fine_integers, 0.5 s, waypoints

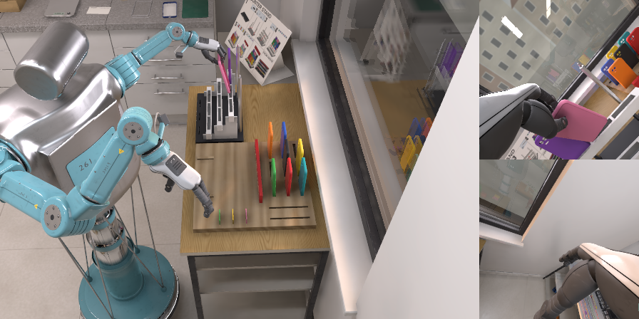R 539 -73 607, 0 0 -100, 100 0 0, 96, tips 15 -12 123, 21 106 124, 4 106 125. L 62 733 309, 22 27 -94, -81 -47 -33, 0, tips 17 -44 121, 21 -57 123, 4 -55 123. Base. Camera 989 -552 1466, -36 56 -75, 84 54 0
53862,-7290,60650,-22209,-22205,-25,9600,1503,-1201,12308,2122,10562,12426,404,10631,12533,6161,73284,30856,-24293,13612,-878,0,1670,-4399,12125,2148,-5673,12270,361,-5483,12311,0,0,0

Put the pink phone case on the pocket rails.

53844,-7298,60651,-22210,-22207,-29,9600,1500,-1198,12308,2123,10560,12426,403,10630,12534,6265,73296,30531,-23596,13948,-1455,0,1642,-4999,11884,2176,-5182,12102,413,-5150,12174,-13,14,-1
